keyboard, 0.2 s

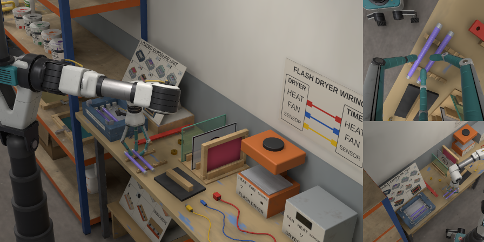R -176 1259 1894, 0 100 0, 83 0 55, 32, tips 0 -23 200, 20 11 200, -20 11 200. Base. Camera 1331, 1 50 86, 100 -1 0

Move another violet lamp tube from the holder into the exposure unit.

> f14
